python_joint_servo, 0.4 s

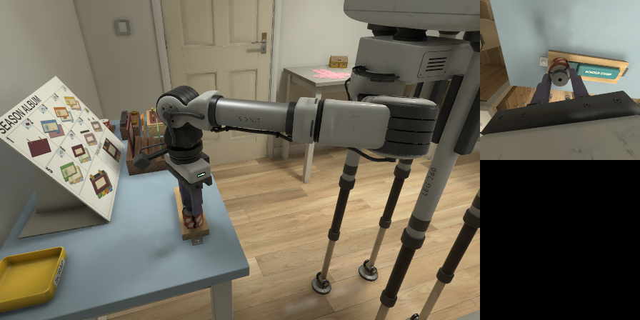R joints -59 105 89 96 75 89 -57, 757 89 72, -1 0 -100, 34 -94 0, 37. Torso joints 541. Base. Camera 804 584 460, -27 -83 -49, -95 31 -1
arm.servo_j([-1.028, 1.825, 1.558, 1.675, 1.310, 1.559, -0.998])
arm.gripper.move(0.037)
torso.move(0.541)
base.move(0.000, 0.000, 0.000)

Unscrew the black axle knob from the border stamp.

arm.servo_j([-1.027, 1.768, 1.506, 1.678, 1.362, 1.613, -0.088])
